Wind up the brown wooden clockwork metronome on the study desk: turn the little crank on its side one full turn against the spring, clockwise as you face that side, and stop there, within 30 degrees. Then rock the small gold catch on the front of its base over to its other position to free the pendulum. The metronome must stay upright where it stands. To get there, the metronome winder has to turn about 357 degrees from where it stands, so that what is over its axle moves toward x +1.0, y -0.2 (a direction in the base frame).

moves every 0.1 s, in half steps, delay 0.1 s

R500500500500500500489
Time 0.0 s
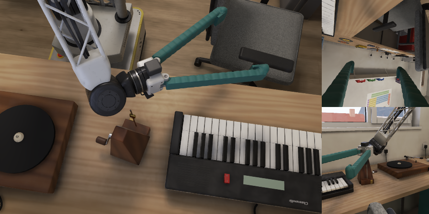C570 R560650353590507543457502590190e426551389

R494498499498500501500
R488498497496498501460
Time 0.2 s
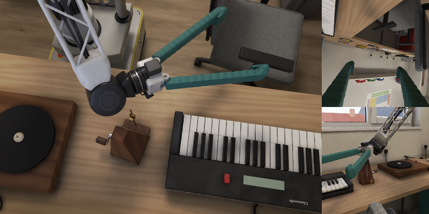C570 R560650353590507543457502590190e426551389

R472496493488496501460
R456496488484494502460
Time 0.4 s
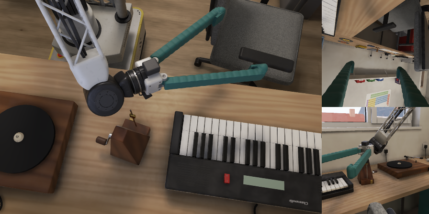C570 R559649352590508543457503590190e425550390

R437490483475492504500
R420488478469490506500
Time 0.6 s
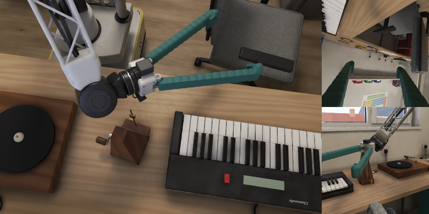C570 R555649351589511544455508589190e423550391

R408488475465486507500
R404490473460484508460
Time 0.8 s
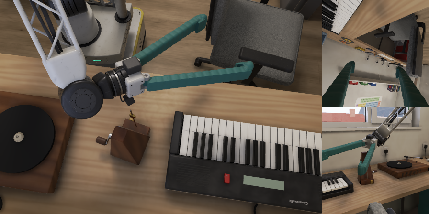C570 R544648348587519546451520585181e418548394

R401490472458482507460
R398490472458482507460
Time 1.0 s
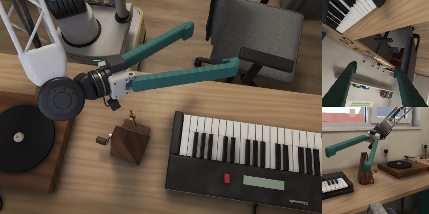C570 R534647345584528547446531578163e414546397

R399492469456480508460
R399492469455478507460
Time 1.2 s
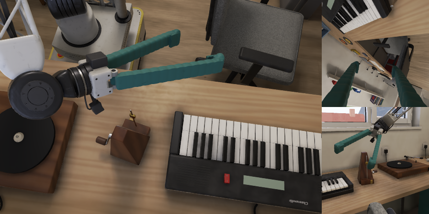C570 R525646343581535547442539571149e410545401

R400494468453476508460
R399498466453474508460
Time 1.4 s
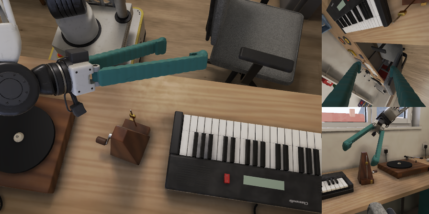C570 R512645339576547545435551556127e407543405

R401498465452472509460
R399500464450470510460
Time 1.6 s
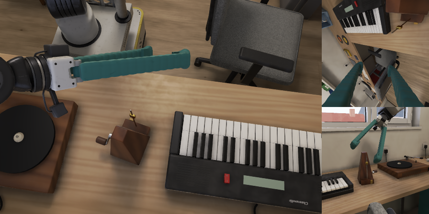C570 R504645336572554544431556545113e405542408

R399502464448468512460
R400506461448466512460
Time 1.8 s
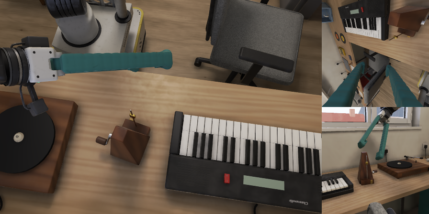C570 R490645331564566539424562522091e403541412

R402508461447462516463
R403514458445458517500
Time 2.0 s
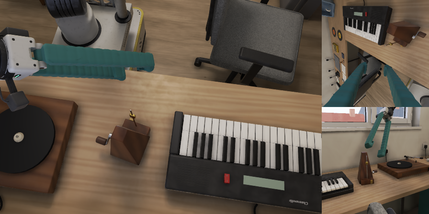C570 R482645328560572535422562506077e401541416

R406518456443456518500
R408524452440454521500
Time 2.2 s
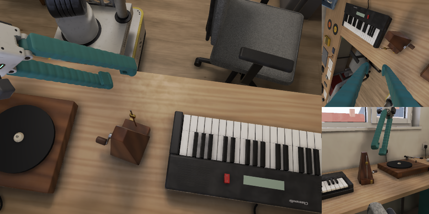C570 R469647323549583526420555476055e400540420

R416530453441452525500
R425536451442450526500
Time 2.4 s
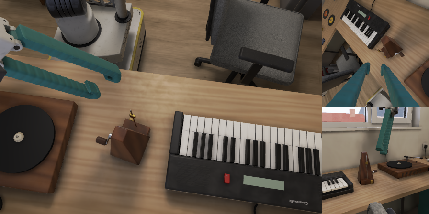C570 R460650317541590515423542452049e399539426

R438544449443450528500
R450552450445450530500
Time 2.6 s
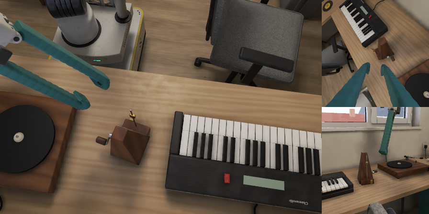C570 R454653314533594506428530437049e399538433

R466562453449450532500
R482572451451454532500
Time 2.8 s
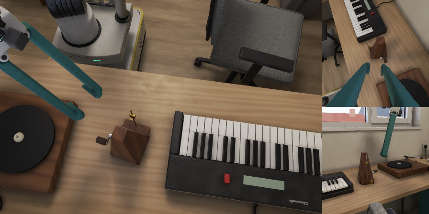C570 R447660307522597490444505418049e398537440

R497568457462464526500
R509558468473476518500
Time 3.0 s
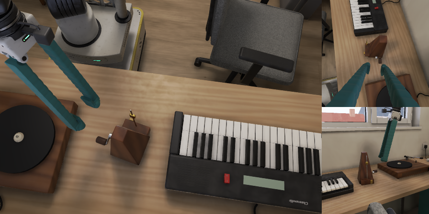C570 R446666303516597481455490411049e398537445

R513544477484488509500
R510528487
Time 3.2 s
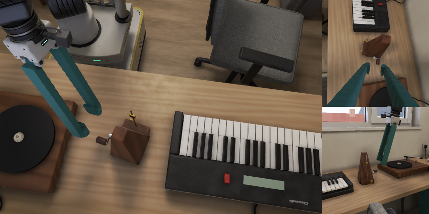C570 R447674299511596473466478409049e398537445

R505516494
hold
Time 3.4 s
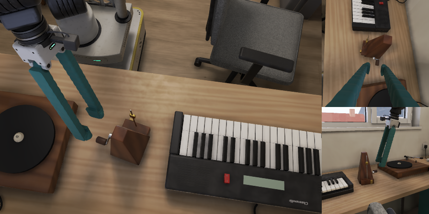C570 R448676298510595471467476409049e398537445

hold
hold
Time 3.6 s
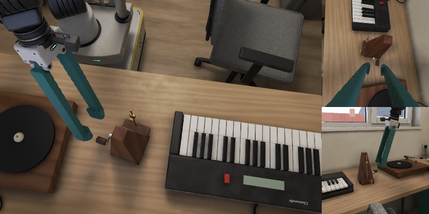C570 R448677298511595471466476409049e398537444

R504502499500500500480
R509508498
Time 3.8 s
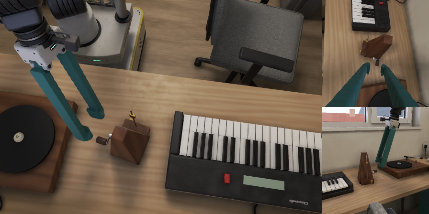C570 R448677298511595471466476409049e398537445

R513516497
R515526496
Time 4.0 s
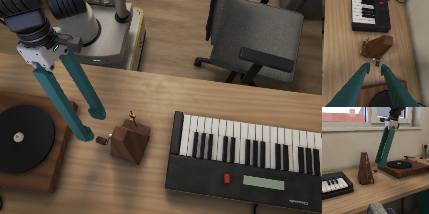C570 R449678297510595471466476409049e399537444

R514538495500498500500
R510546493
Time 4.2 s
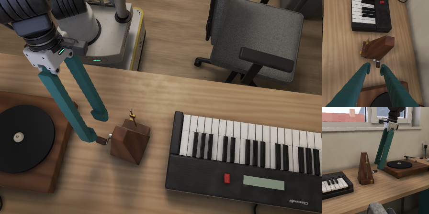C570 R451681297510595471467476409043e399537442

R505542494
R501534494
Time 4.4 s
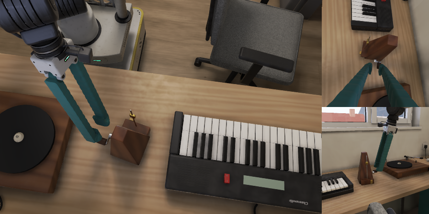C570 R452686296510595471467476409029e400537439

R499528496502500499500
R499526496503500498500
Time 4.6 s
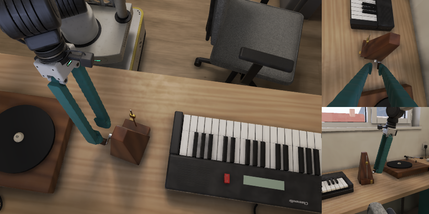C570 R452689296510595471467476409029e401537437

R499524498506500498500
R498522501510500497500
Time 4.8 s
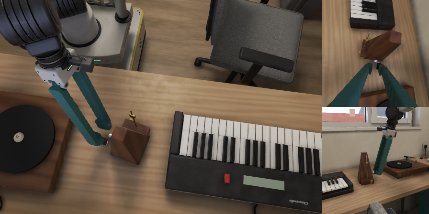C570 R452692295511596473467478408029e402538435

R501520504512500496500
R502520506512500496500
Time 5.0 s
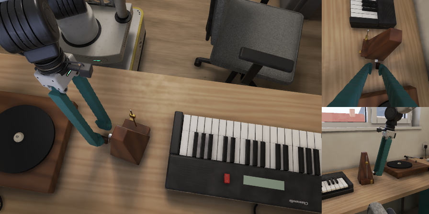C570 R452694295512596477467482407029e402538432

R502518506512500496500
R502516506514500495500
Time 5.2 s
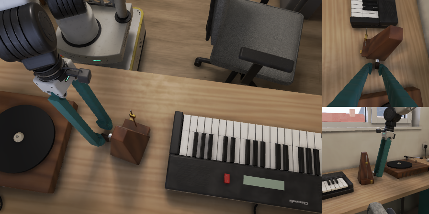C570 R452696296514597481466486407029e403538428

R502514509514500495500
R504512512512500496500
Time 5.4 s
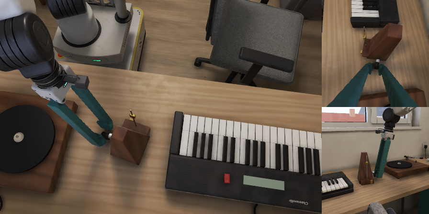C570 R452698296515598484466490406029e404539424

R504510512512500496500
R504506512513500497500
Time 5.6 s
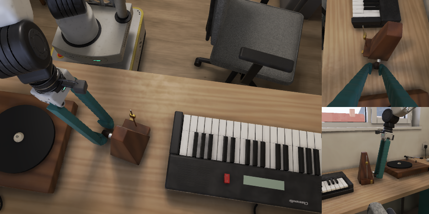C570 R453699298517598490466496406030e404540421

R505502514514500495500
R507498515514500495500
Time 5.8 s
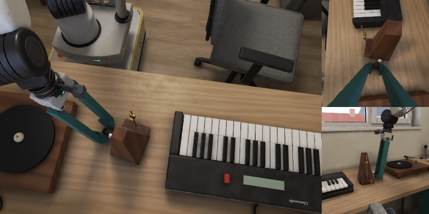C570 R453700299518598493466500406030e405540418

R504492515514500495500
R504488512512500496500
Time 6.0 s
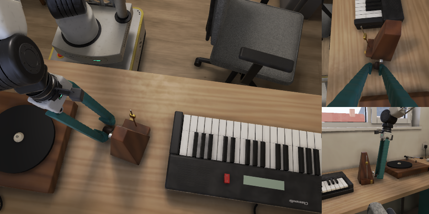C570 R454700301520598498466505406030e405541415

R503484510509500498500
R504482509504500499500
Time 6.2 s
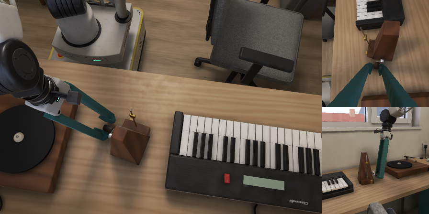C570 R454698302522598503466510407030e405541413

R502484506
R501486504
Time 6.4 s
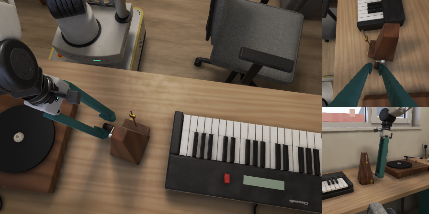C570 R454697303522598504466511407030e405541413

R500492500486500505500
R499498496470500510500
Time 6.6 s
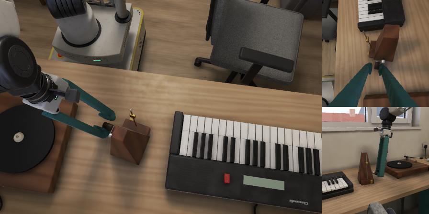C570 R454695303522598503466510407029e405541414

R498502494463500514500
R496508491461500515500
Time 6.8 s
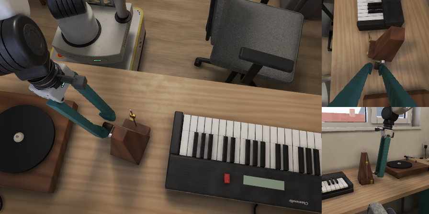C570 R454695303518598494466501406029e404539422

R496510491460500513500
R496508491461500512500
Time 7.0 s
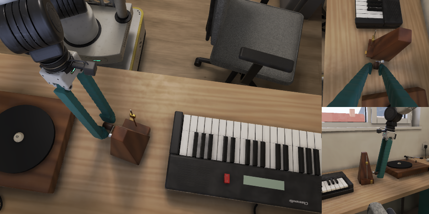C570 R454696302513597481466486407029e403538431

R498506491469500509500
R500504493476498508500
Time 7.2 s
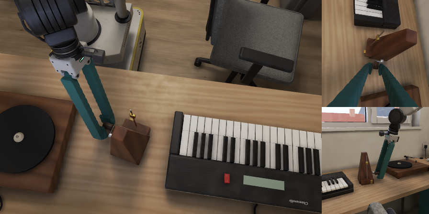C570 R453697301507593465468469411029e401537440

R497502492480498507500
R498502494484500505500
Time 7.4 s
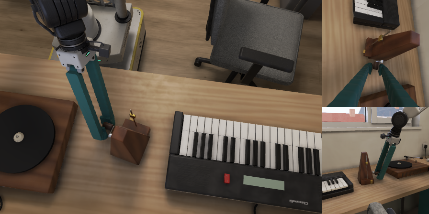C570 R453698300505590458469461413029e400537443

R498502497490500503500
R500500500496500501500
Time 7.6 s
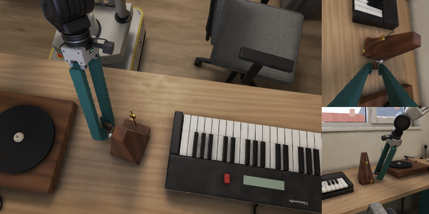C570 R453698299503588453470456416029e399537445

hold
hold
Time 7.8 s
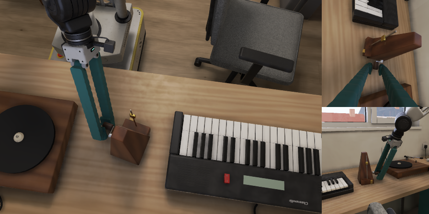C570 R453698299503588452470455416029e399537446

R497492500
R498484501500502497500
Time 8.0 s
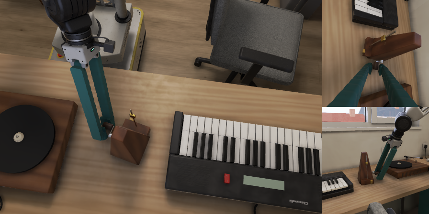C570 R453698299503588452470455416029e399537446

R500478503
R501478504
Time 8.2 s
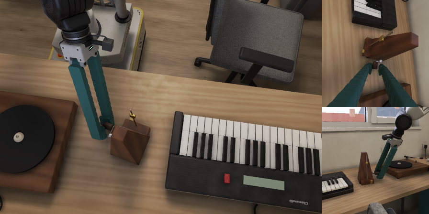C570 R453696299504588452469455416029e398537447

R502476503
R501476502
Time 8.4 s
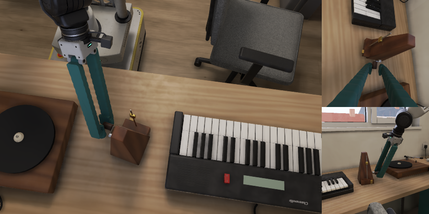C570 R453694300504588452469455416030e397537449

R500476500
R499474498
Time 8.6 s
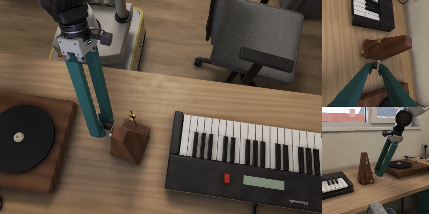C570 R453691300504588452469455416030e397537450

R498474494
R497476492
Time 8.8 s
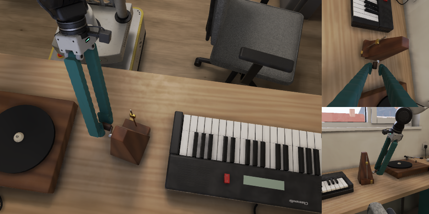C570 R453688300504588452469455416030e396537451

R496478491
R496480488
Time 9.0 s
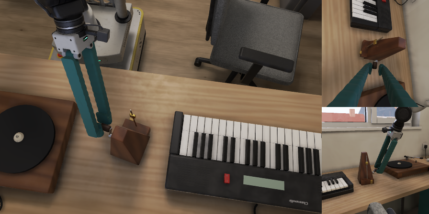C570 R453685299504588452469456416030e396537452

R495484486
R493486485
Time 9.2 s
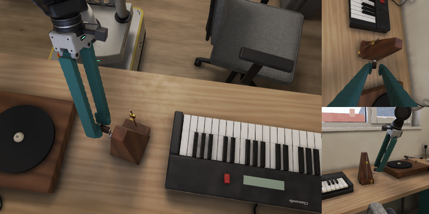C570 R452684298504588452469456416030e396537452

R494488482
R493490480
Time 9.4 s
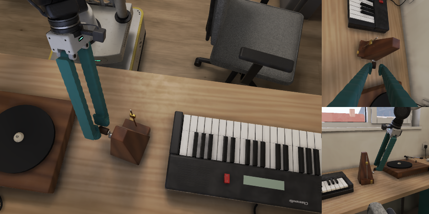C570 R452682296504588452469456416030e396537452

R491494479503500500500
R493498480509500498500
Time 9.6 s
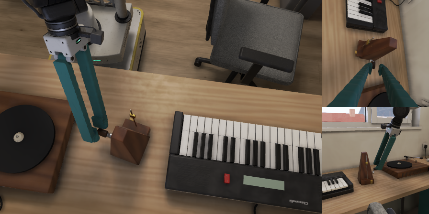C570 R451681294504588452469456416030e396537451

R493502480512502496500
R493504480510502497500
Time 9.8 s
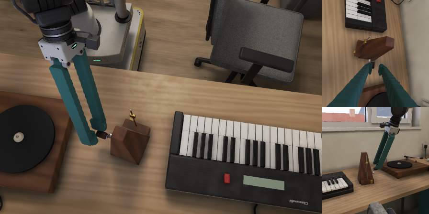C570 R450681291505590456468460414029e398537448

R493506480508500497500
R494508482506500498500
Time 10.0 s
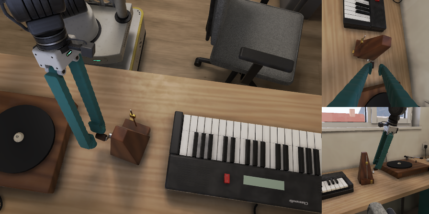C570 R449681290506591459467463413030e399537444

R493510480
R494512482500500500500
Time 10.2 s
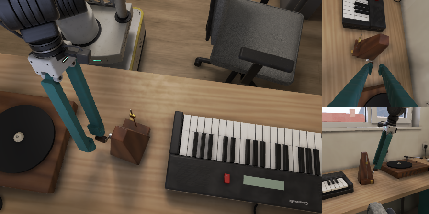C570 R449682288507592462467466412030e400537440

R493510485
R495508486
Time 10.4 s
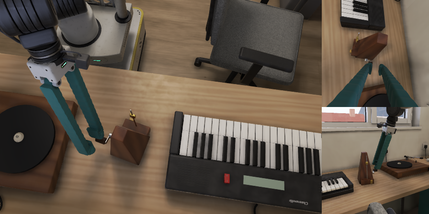C570 R448684286507592462467467412029e401537438

R496506491
hold
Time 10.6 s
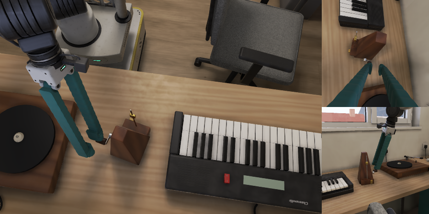C570 R447684284507592462467466412029e401537437

hold
hold
